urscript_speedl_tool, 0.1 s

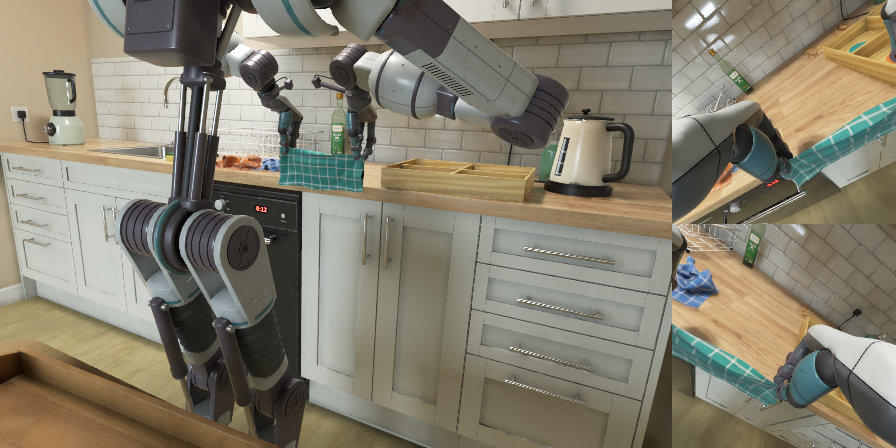R 71 114 1250, 1 100 0, 48 0 88, 0, tips 22 42 154, 32 61 154, 6 61 155. L -144 117 1366, -1 100 1, -47 1 -88, 0, tips 18 -45 154, 29 -60 154, 6 -61 155. Base. Camera 1128, 1 25 97, 100 -3 0

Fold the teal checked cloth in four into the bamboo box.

speedl(in_tool([-0.001, 0.047, 0.078, 0.00, 0.00, 0.00]), a=5) # right
rq_move(255) # right
set_thumb([0.000, 0.000, 0.000]) # right
set_index([0.000, 0.000, 0.000]) # right
set_middle([0.000, 0.000, 0.000]) # right
speedl(in_tool([0.000, -0.047, 0.074, 0.00, 0.00, 0.00]), a=5) # left
rq_move(255) # left
set_thumb([0.000, 0.000, 0.000]) # left
set_index([0.000, 0.000, 0.000]) # left
set_middle([0.000, 0.000, 0.000]) # left
set_base([0.000, 0.000, 0.00])
